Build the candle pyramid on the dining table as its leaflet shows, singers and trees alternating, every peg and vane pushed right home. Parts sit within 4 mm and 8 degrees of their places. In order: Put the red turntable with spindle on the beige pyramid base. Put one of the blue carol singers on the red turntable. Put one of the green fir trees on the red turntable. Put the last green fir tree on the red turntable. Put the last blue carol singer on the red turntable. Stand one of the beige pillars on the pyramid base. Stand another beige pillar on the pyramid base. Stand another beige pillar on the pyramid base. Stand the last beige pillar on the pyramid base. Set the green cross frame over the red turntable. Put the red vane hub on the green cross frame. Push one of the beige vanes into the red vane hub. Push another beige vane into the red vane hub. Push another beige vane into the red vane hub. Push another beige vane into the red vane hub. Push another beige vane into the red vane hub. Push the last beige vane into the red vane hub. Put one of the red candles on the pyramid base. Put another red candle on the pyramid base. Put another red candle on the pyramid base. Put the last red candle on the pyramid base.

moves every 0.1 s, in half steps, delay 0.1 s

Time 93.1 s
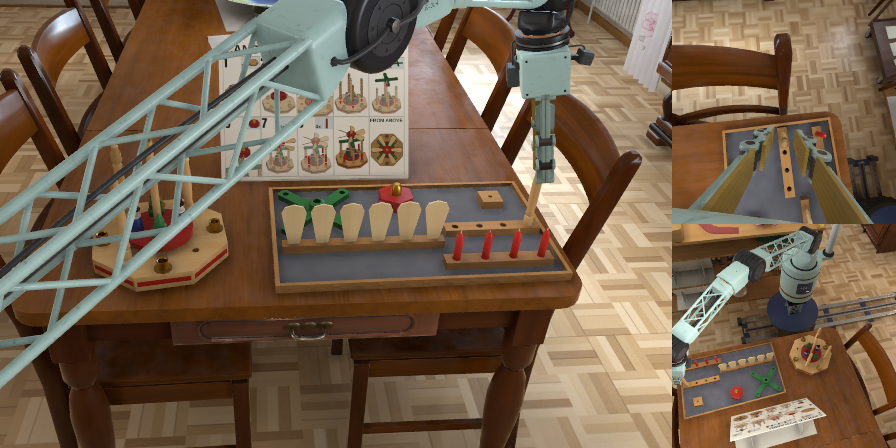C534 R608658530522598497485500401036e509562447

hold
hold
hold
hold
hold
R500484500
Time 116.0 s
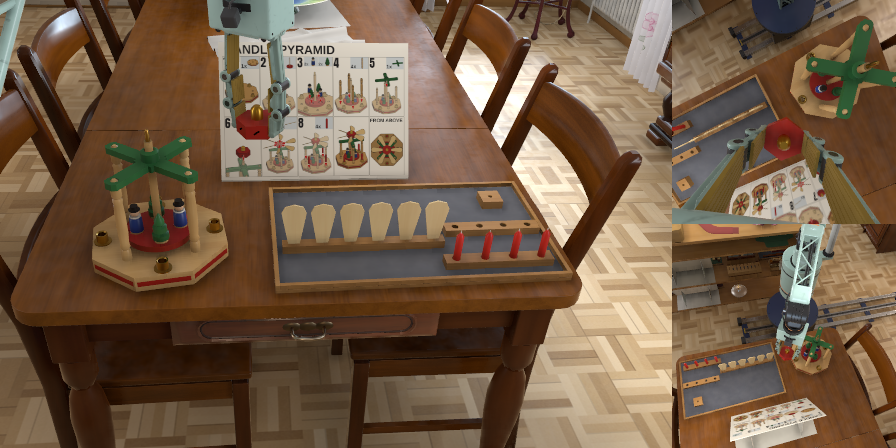C534 R467633522502600501414501551065e432487423

R401450464496526505500
R401454464496524505500
R397462462498520503500
R395474462498518503500
R404496467498512503500
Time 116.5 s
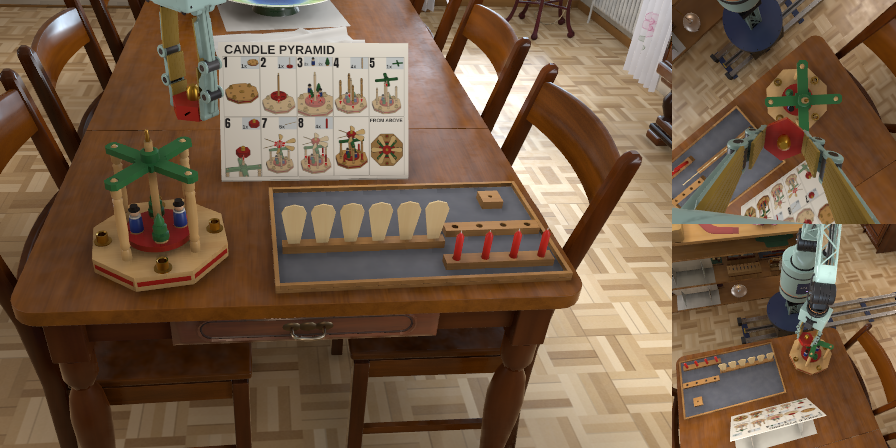C534 R441621512502600501427501568065e418477409

R420516472496508505500
R450530483
R475530493
R493518499
hold
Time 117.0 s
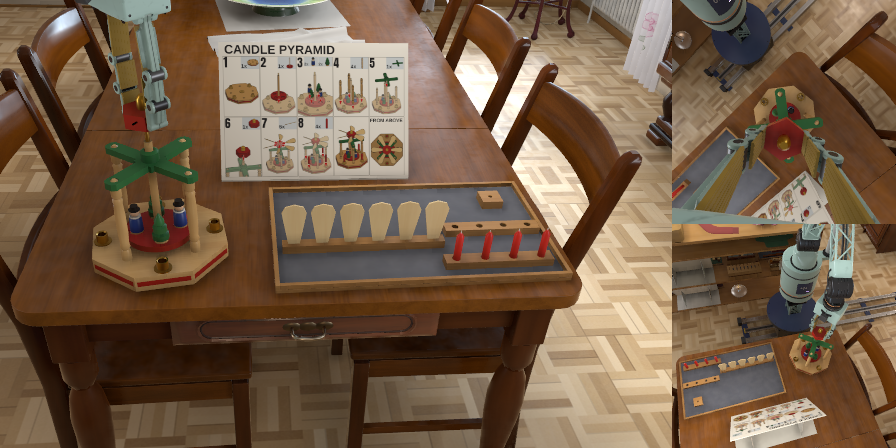C534 R427626507501600499430501571065e414477409

R500500500
hold
hold
hold
R500504500501500498500
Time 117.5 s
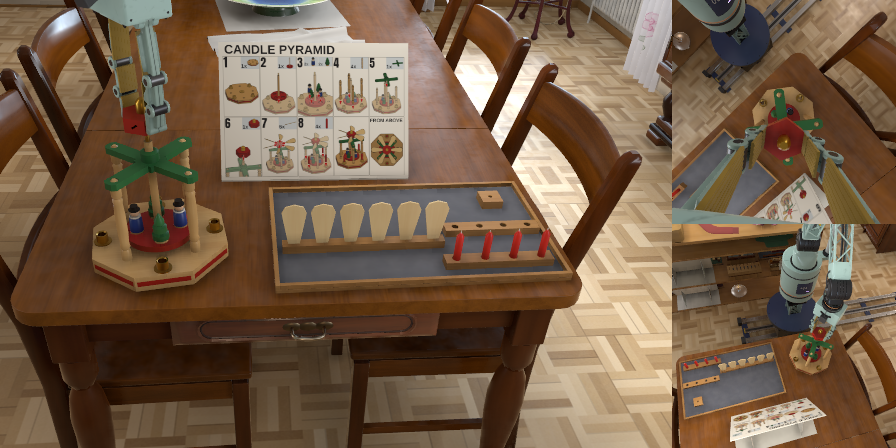C534 R427626507500600499430501572065e414477409

R503510500
R503516500
R501520498
R500524500
R500524500
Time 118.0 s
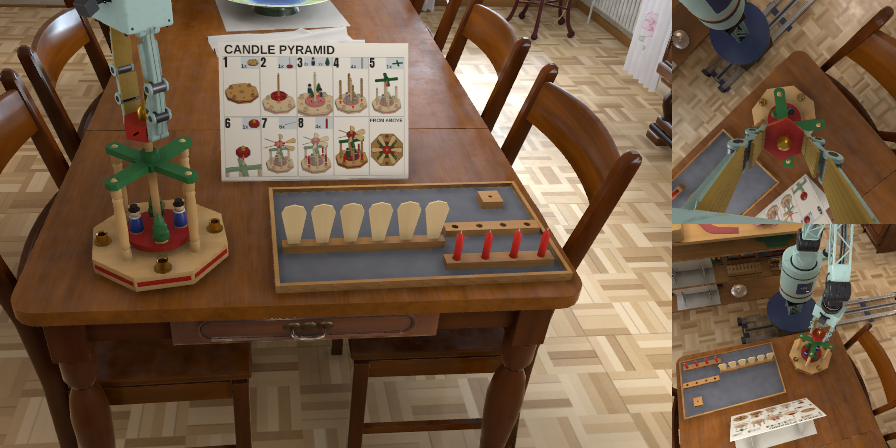C534 R427630507501600500430501572065e414478411

R500520500
R500512500
R500506500
hold
hold
R500500500
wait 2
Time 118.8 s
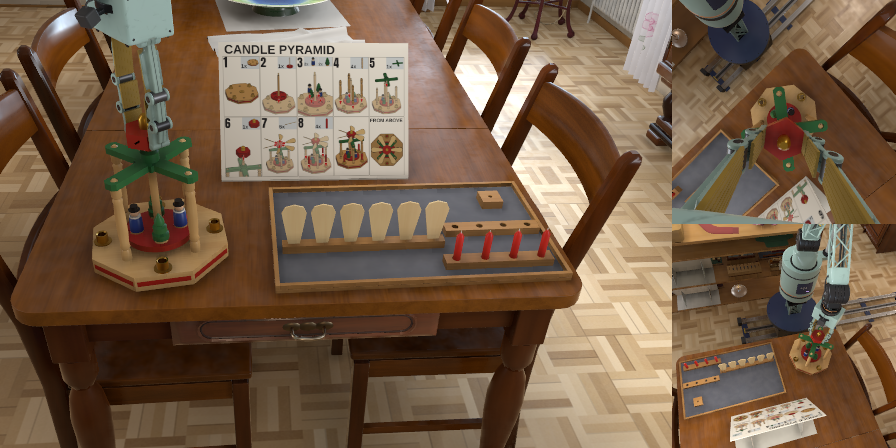C534 R427633507501600500430501572065e415479412

hold
R500500500500500500517
R500502500
R501502498
hold
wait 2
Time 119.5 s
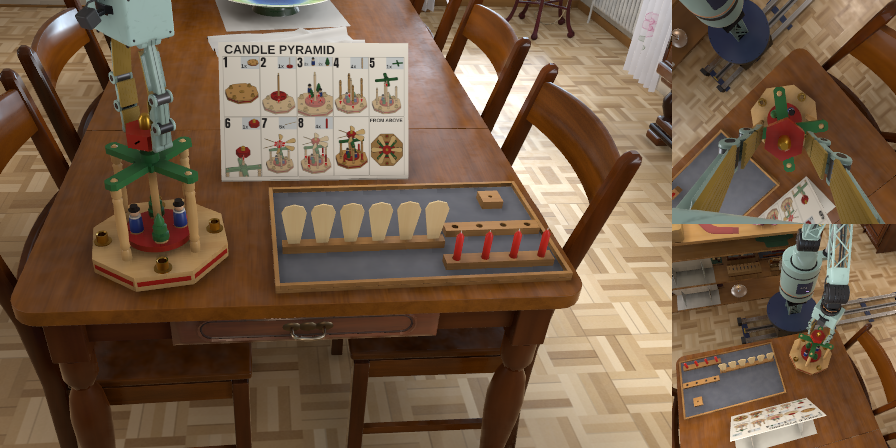C534 R427633507501600500430501572082e415479412

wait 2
R500484500
R498466499
R498442499
R503430502
R524432501500502500500
R548448500501506498460
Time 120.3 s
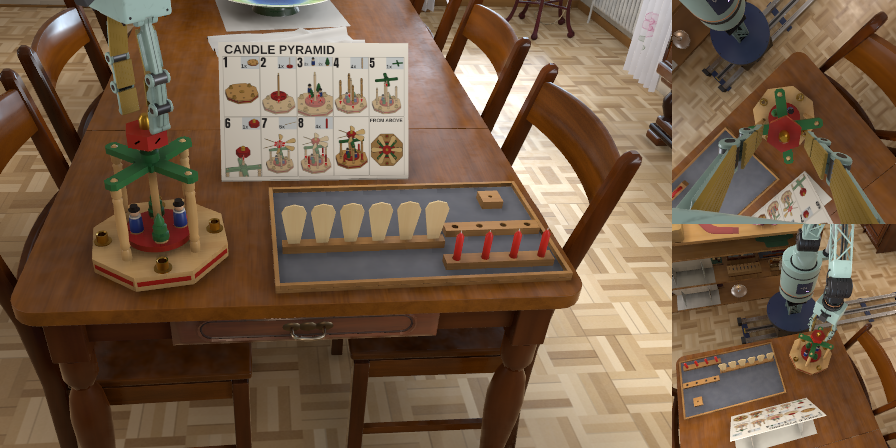C534 R427623507501600500430500572082e414476407

R580482499501516496460
R597514500502524491460
R606544502504530488460
R601560498506532487464
R597570497507534485500
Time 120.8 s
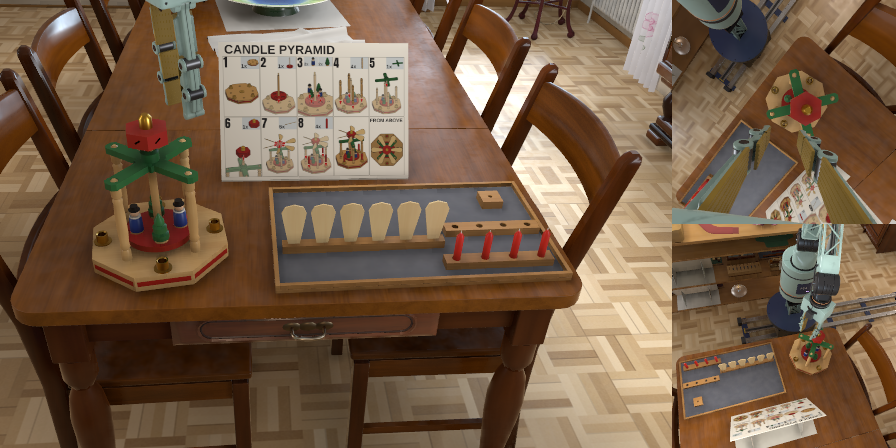C534 R449622507506600502444501583039e422477407

R592578497506534482500
R588580496506534482500
R585582496506532482500
R582586496508532483500
R578586498507532485500
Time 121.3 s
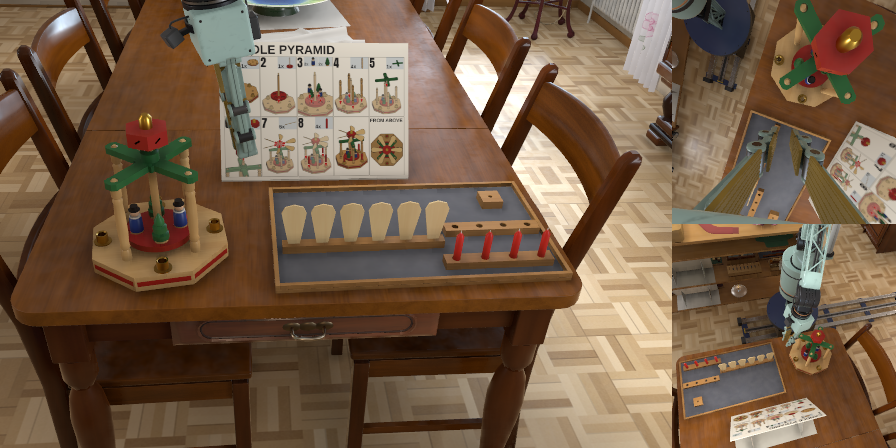C534 R470640507517599503469502595025e429482416

R568586498506526487500
R557580499504516488500
R537560499503508492500
R520540501
R506520499
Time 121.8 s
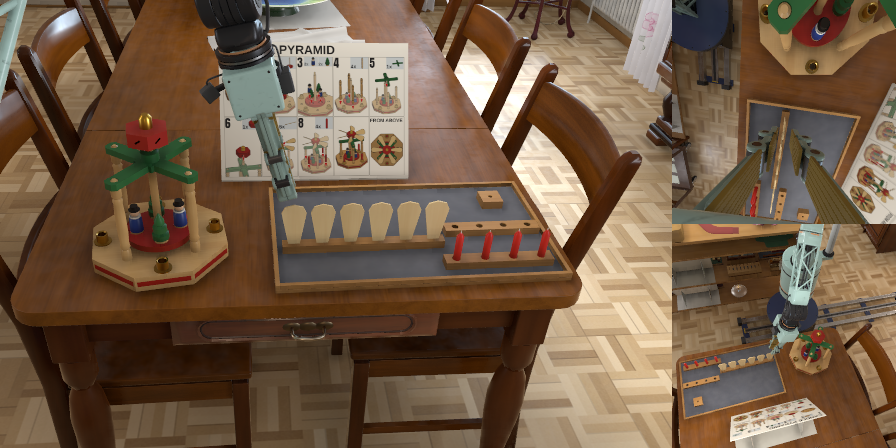C534 R486660506525597503488500599025e438492428

hold
hold
R501500498
hold
hold
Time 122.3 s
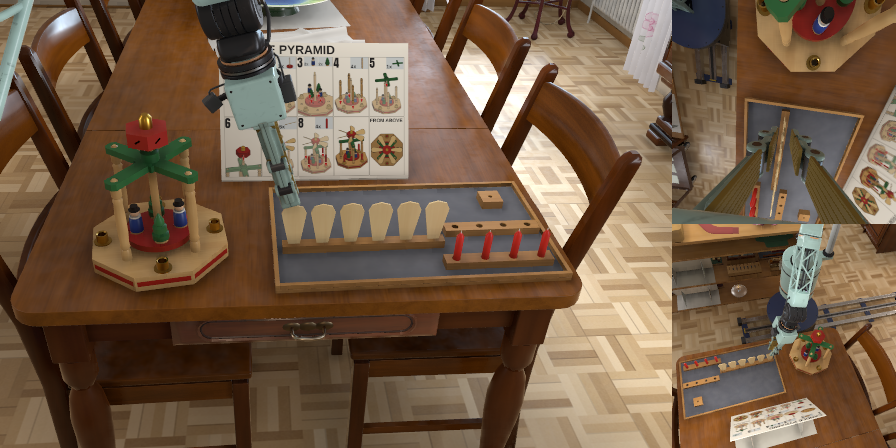C534 R487662506526597503488500599025e438493429

R501510498501498498500
R504520498501496498500
R507534501
R510542503500498500500
R512544502
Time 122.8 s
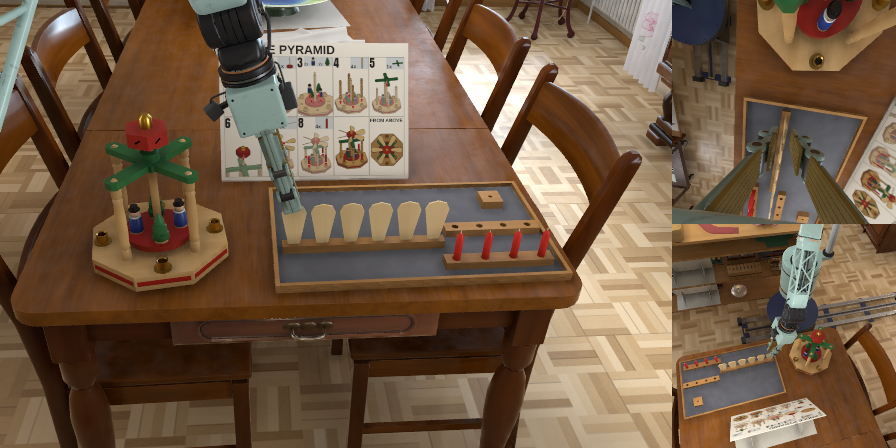C534 R488667506526596504486500599025e440496432

R512538502
R507528501
R504518501
hold
hold
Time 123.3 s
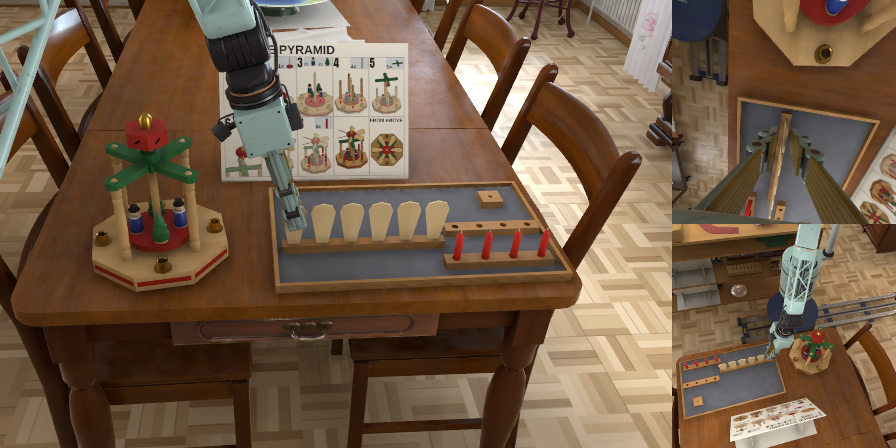C534 R490675507526596504486500599025e443499436

R500500500
R500500500500500500475
hold
hold
hold
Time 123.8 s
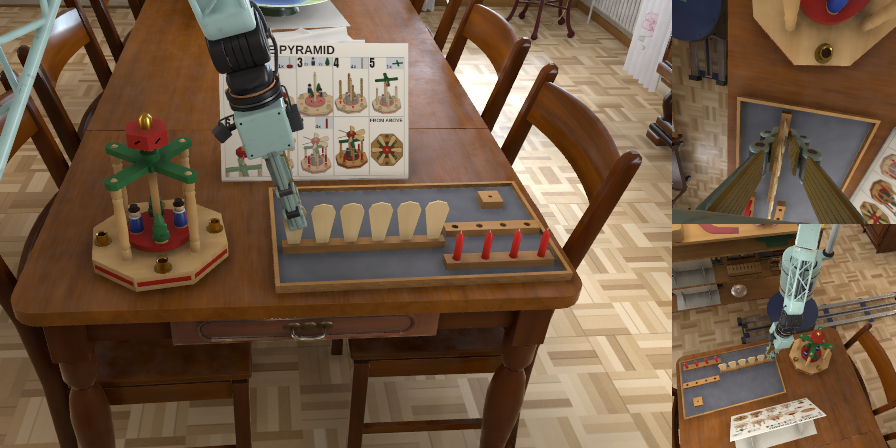C534 R490675507526596504486500599011e443499436

hold
hold
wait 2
R500486500
R500468500
R498446496499502504500
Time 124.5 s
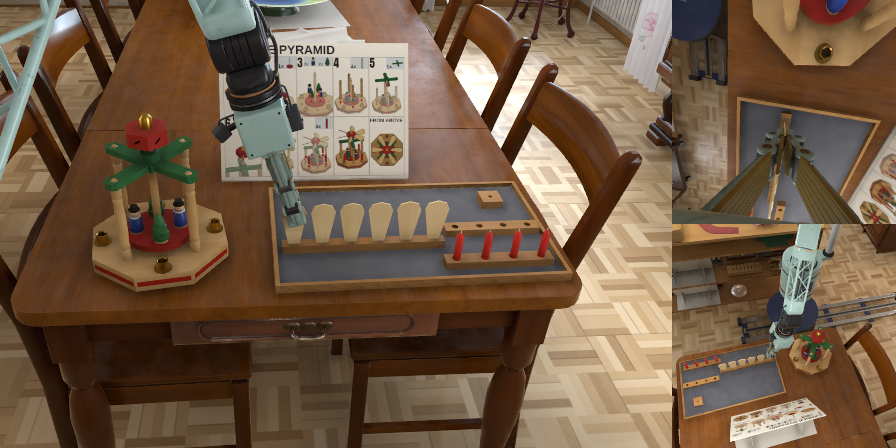C534 R490673507526596504486500599001e442498435

R497436490500506510500
R494436482497516520500
R490442477495526532500
R486452473492532542500
R482456471491536549500
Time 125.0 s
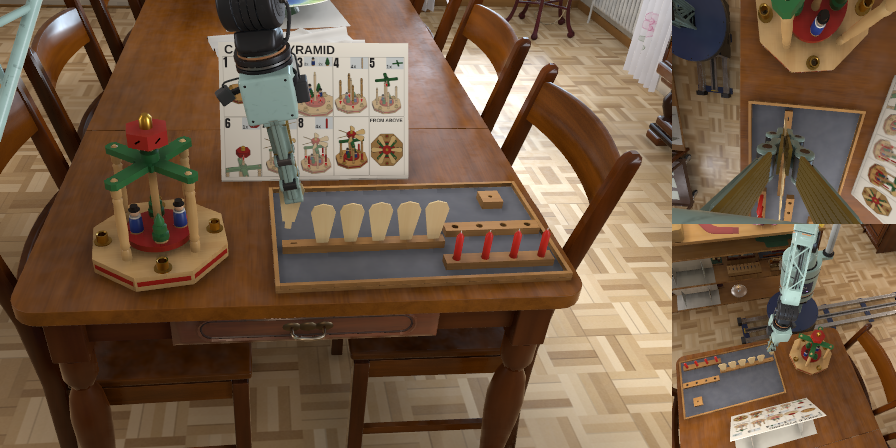C534 R489658503512599500499500600001e445491425

R481460469493540553500
R479460468492542555500
R478462467492542558500
R475466467492540558500
R473470463492540558500
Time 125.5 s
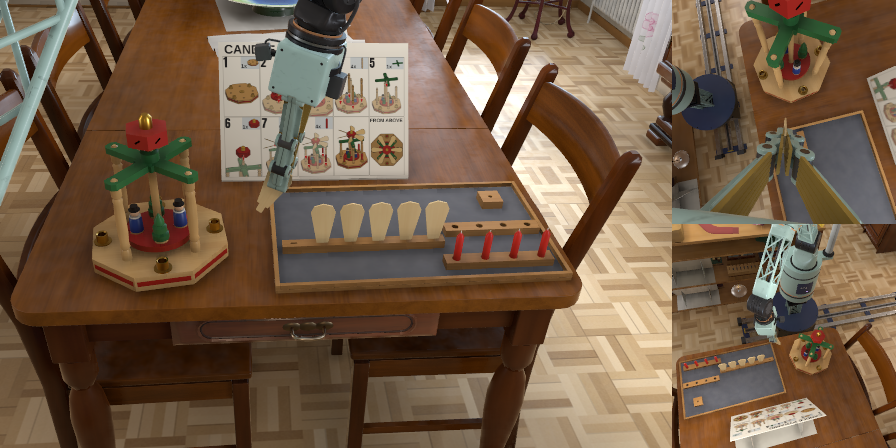C534 R484648495474596496529511595001e457493420

R469470465492542558500
R468472467492542558500
R465474467495542557500
R461480469495542557500
R457480471495542557500
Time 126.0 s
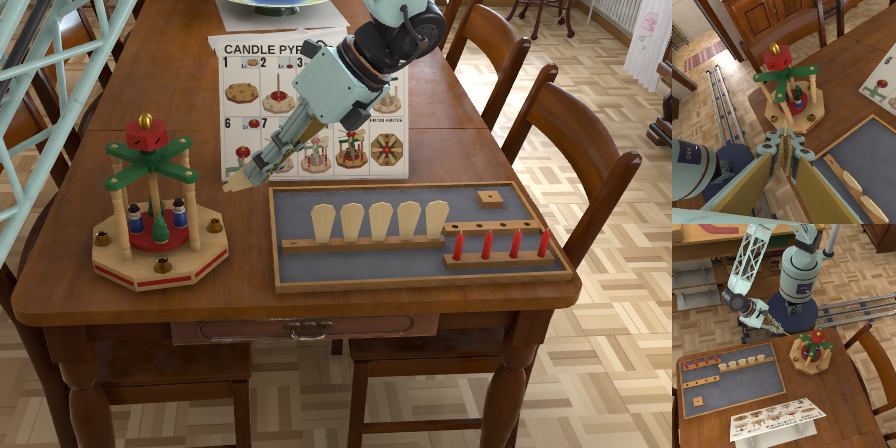C534 R476641486434575508551536578001e474497414

R453484476494540556500
R451488479494540556500
R449494487494540556500
R445498495492540555500
R442502505493536551500
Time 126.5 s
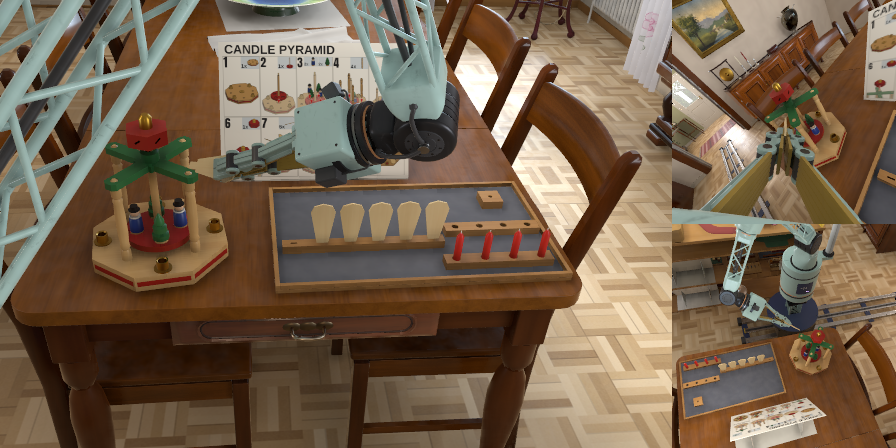C534 R464637480415540534552565555001e488503410

R439504516495532542500
R447504522498522529500
R460504522498510516500
R479502514498502506500
R491500505
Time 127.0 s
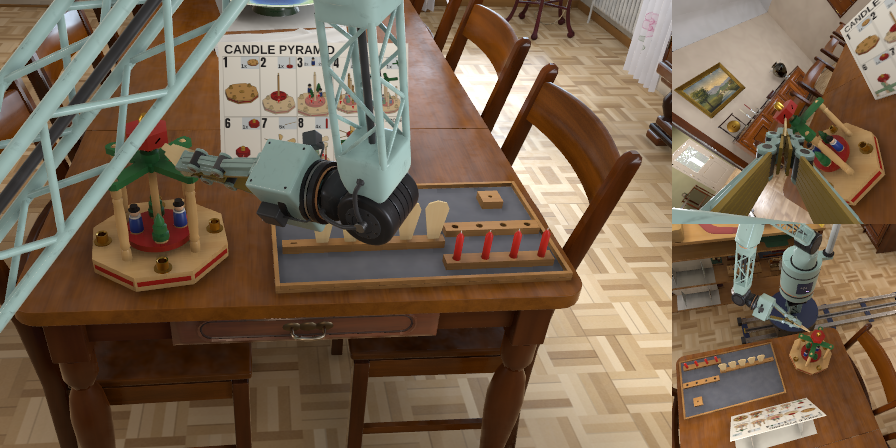C534 R450638484417515553541582540001e494512417

R497500500
hold
hold
R498496503
R495494506502502501500
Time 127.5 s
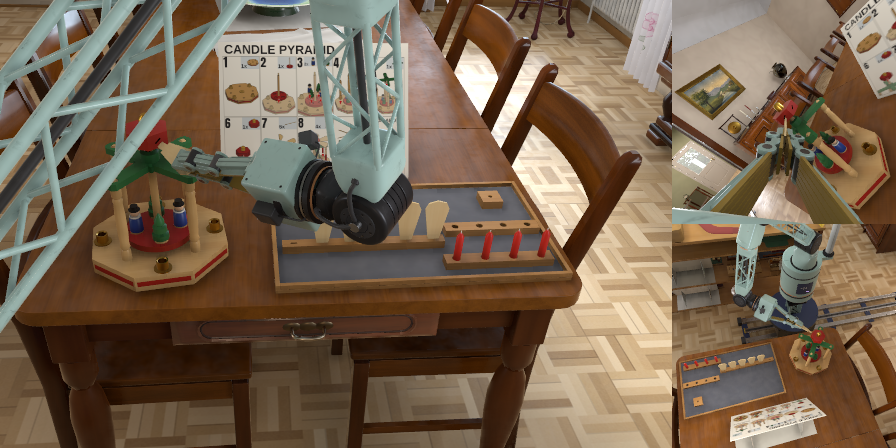C534 R449638485417515553541582540001e494512417

R493494509
R491498511
R491500511
R492500507
R496500502
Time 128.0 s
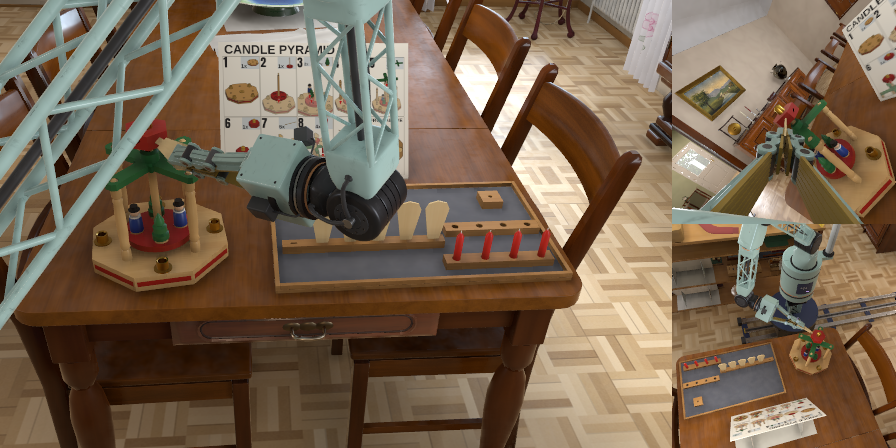C534 R447637487417514554540582540001e492511418

hold
hold
R498498503497498498500
R498496506495498496500
R494496508
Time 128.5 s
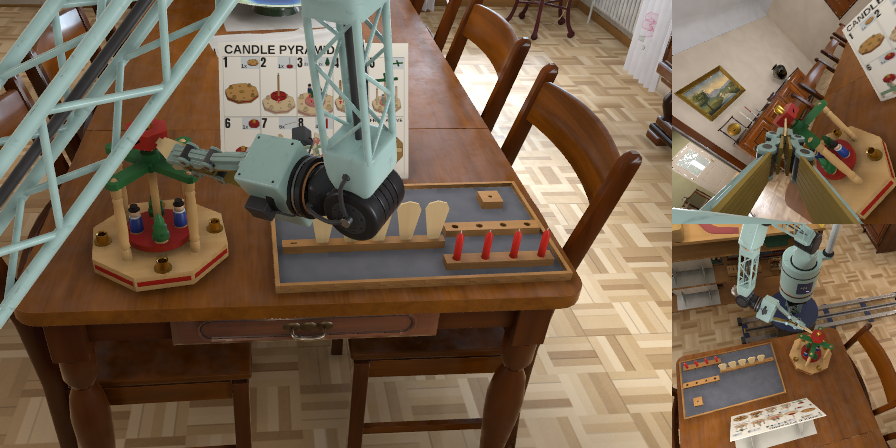C534 R446636488417516553541582540001e490510418

R493500509
R491502508
R495502503500502500500
R494500498500508500500
R492500494500514500500
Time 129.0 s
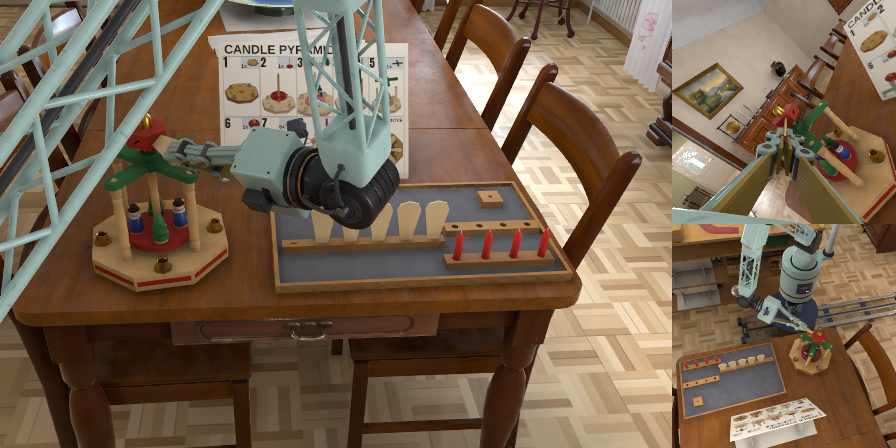C534 R445636489417517553542582539001e489510419

R486500489498522499500
R481498485498526499500
R477498484498528499500
R477500487498528499500
R480500489500520500500
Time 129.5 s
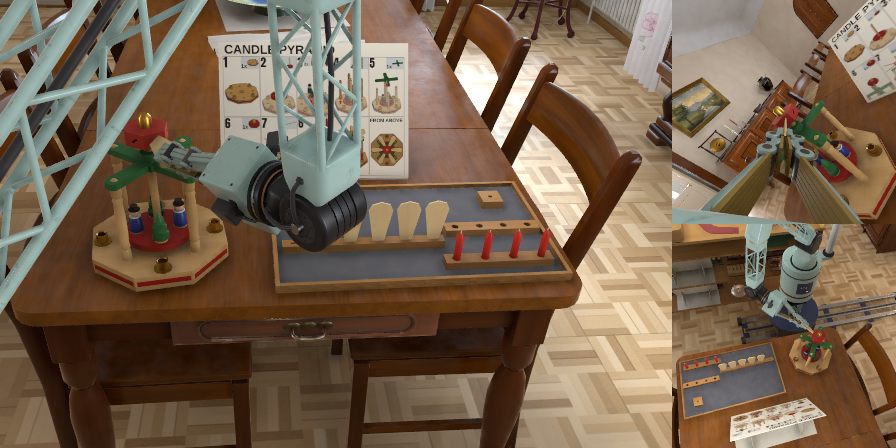C534 R441636486430517569549582529001e486505415

R488500493500514500500
R494502498
hold
hold
hold
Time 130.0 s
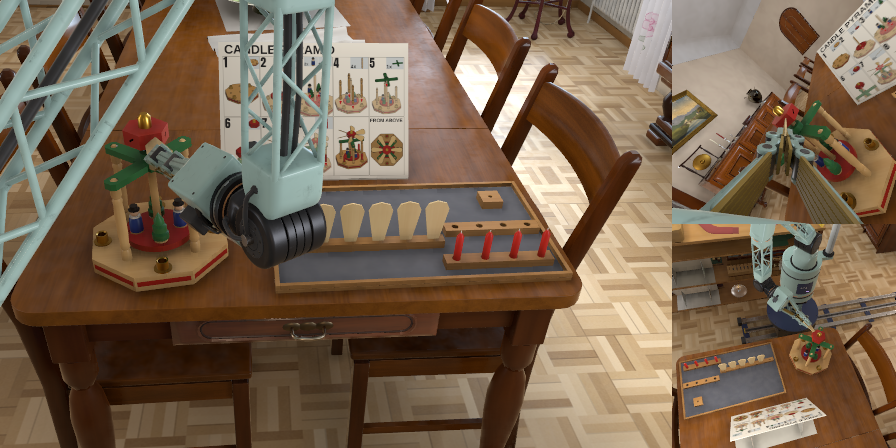C534 R438636485438517577552582523001e485504415

R500500500500502500500
R500500500500502500522
hold
hold
hold
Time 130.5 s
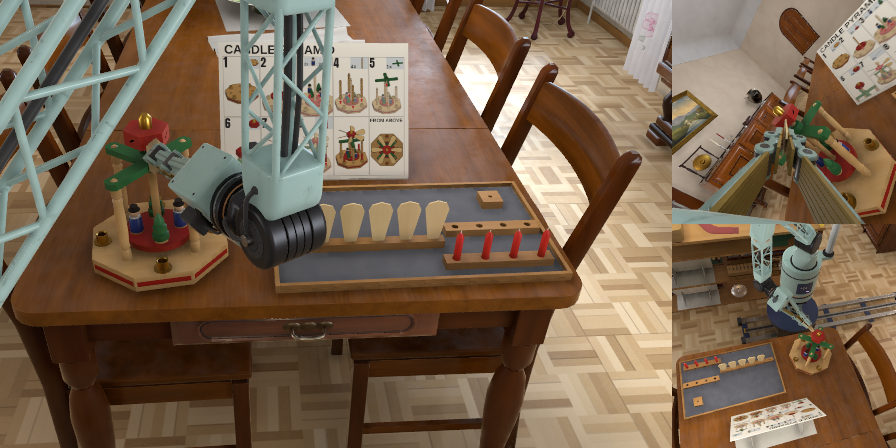C534 R438636485439517577552582523022e485504415

hold
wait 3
R510496487
R522494472
R535490456
R540490453
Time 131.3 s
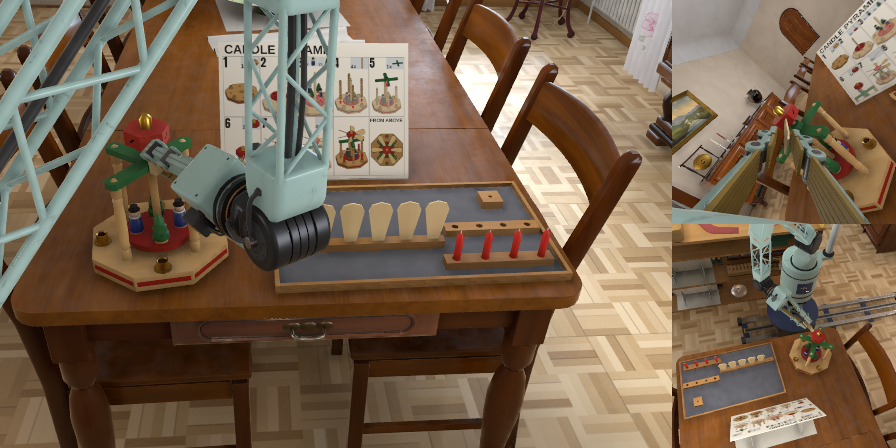C534 R441635481439517577552582523028e488503409

R552492457499492492500
R563496469498482483500
R568502488496470469500
R570508505498460458497
R562512519497454449500
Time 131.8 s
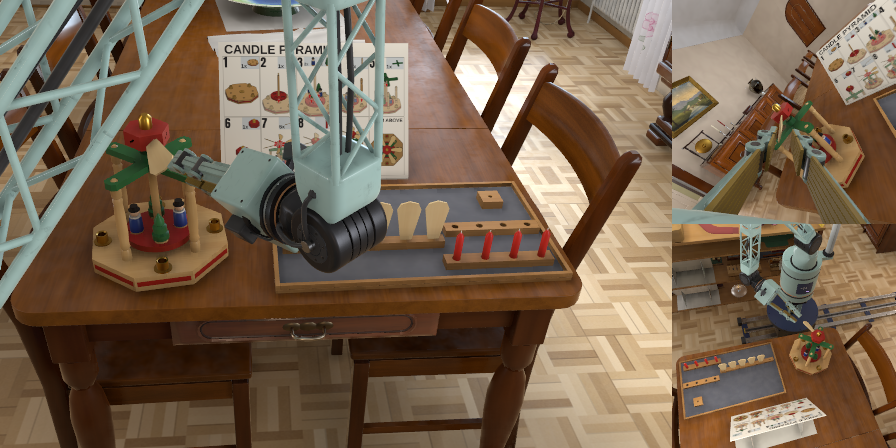C534 R454634473433524570558576529028e490498399

R557512525497454446500
R552512528498454445500
R551514533498456445500
R548516536498456445500
R544516538498456445500
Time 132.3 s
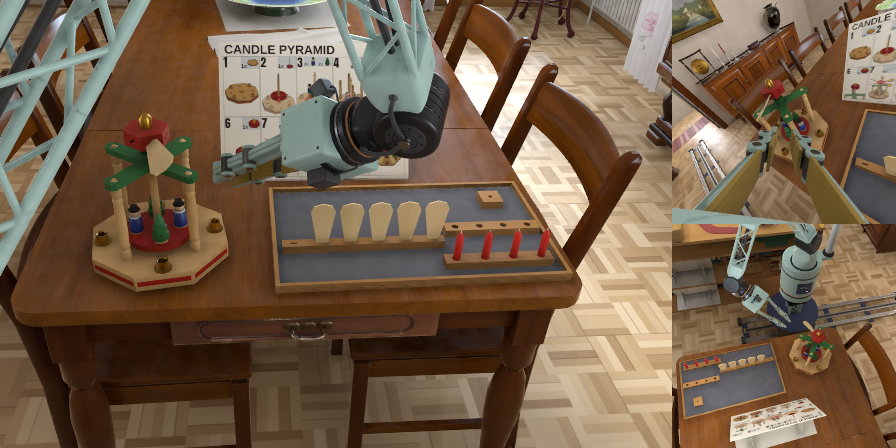C534 R469637479428556540568547556025e479493401

R543518539498456445500
R542518541499456446500
R542520541499456446500
R542520541498456445500
R540522542499454443500
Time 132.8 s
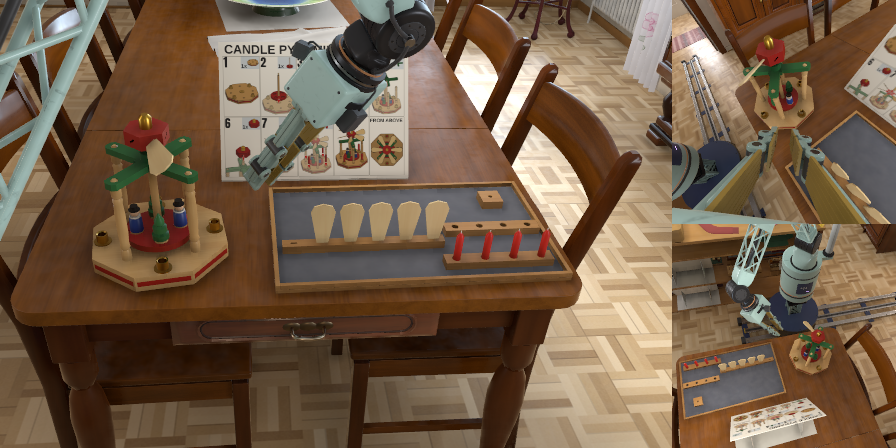C534 R481643489452587512552517584025e464491412

R539522544499454443500
R538524543499454443500
R536528541499456443500
R539530541500454442500
R539534541501454444500
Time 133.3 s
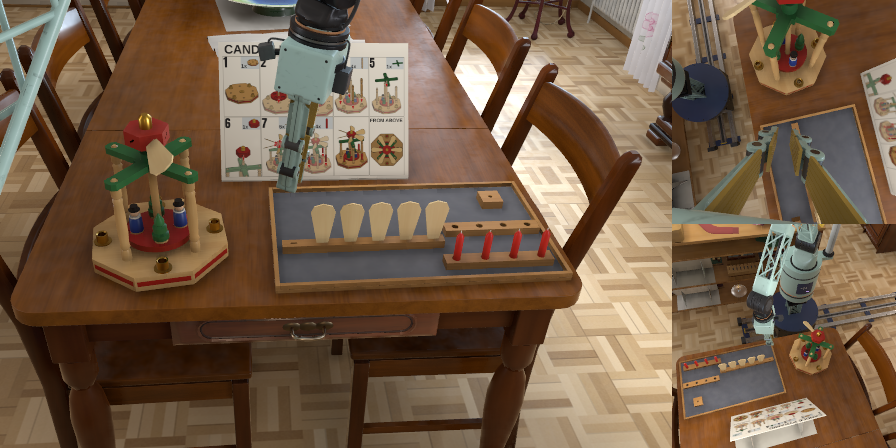C534 R491650499493600500517501599025e451491421

R537542540500460452500
R537550537500468459500
R527546527502480471500
R514534514502490484500
R508516503
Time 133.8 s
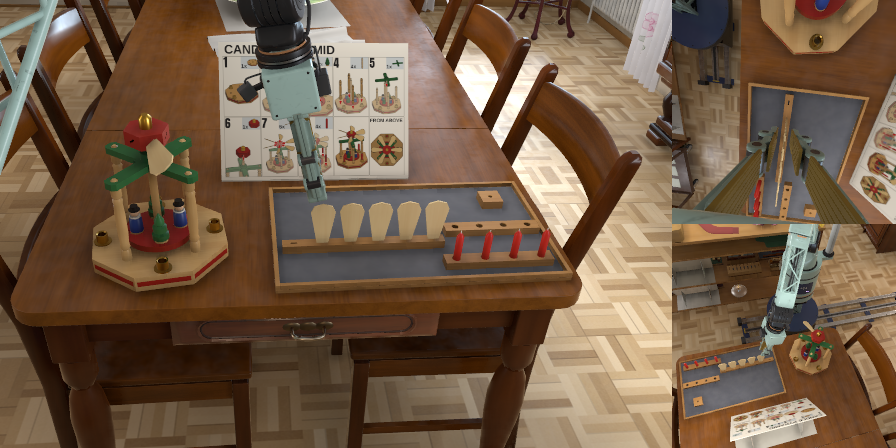C534 R500661508524597502489501599025e446495430

hold
hold
hold
hold
hold
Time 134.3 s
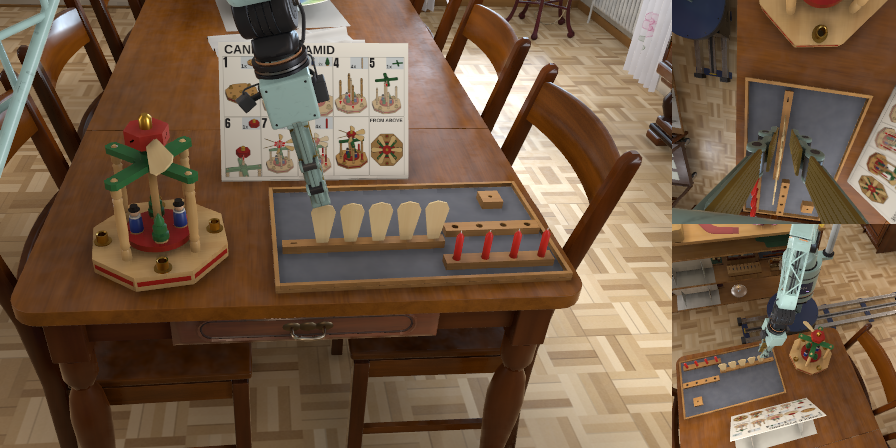C534 R500662508526596503488500599025e446495430

R502510501
R503520502500502503500
R508536503
R512542502
R510544500
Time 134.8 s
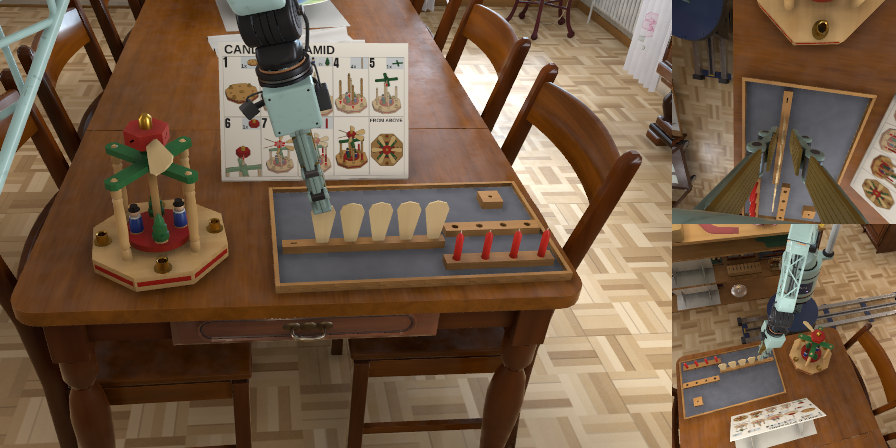C534 R501667508525597503489500599025e447498432

R508538499
R507528501
R506518499
R503508500
hold
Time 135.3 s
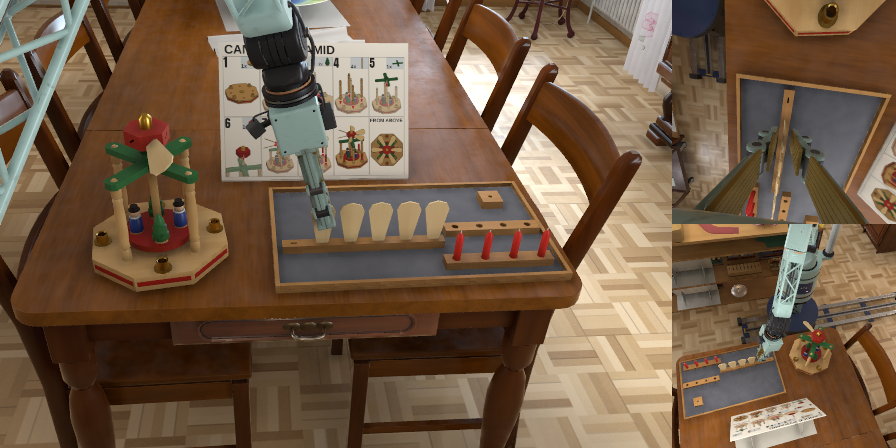C534 R503675508525597503489500599025e451502437

hold
R500500500500500500475
R500500500
hold
hold
hold
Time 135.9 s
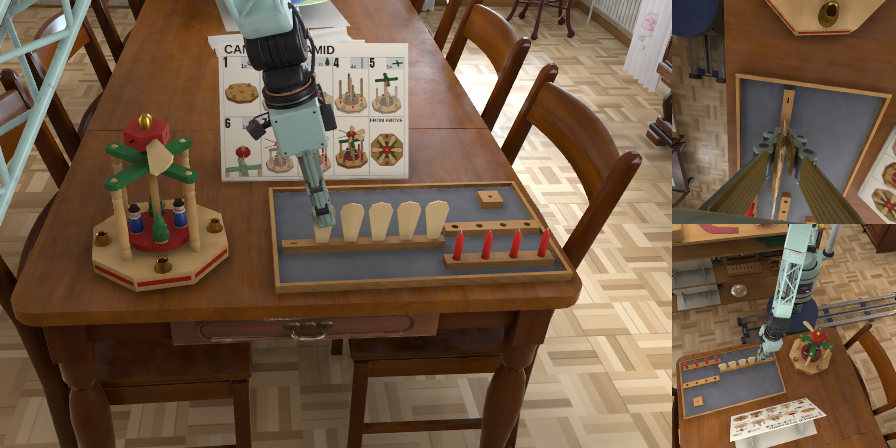C534 R504675508525597503489500599002e451503437

hold
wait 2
R500484500
R499468502
R496448499498502503500
R490440497494506511500
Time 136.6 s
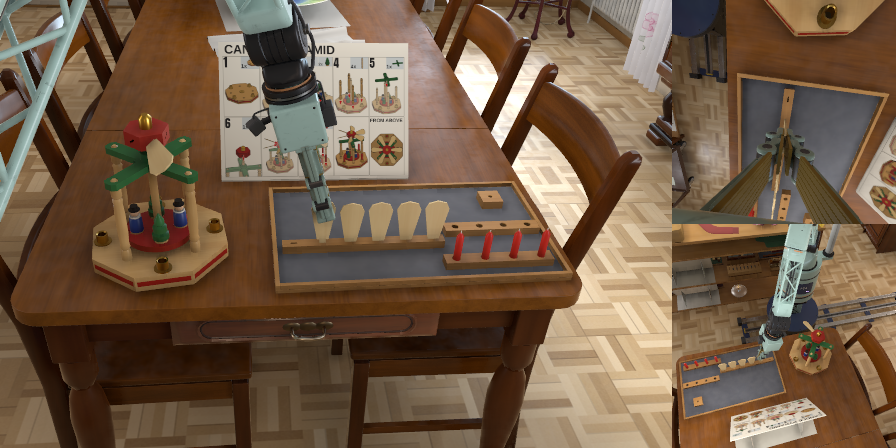C534 R503671508525597503489500599001e449500434

R478438495486514524500
R467444497479524539500
R458454498473530550500
R455462495471530556500
R454468497471532559500
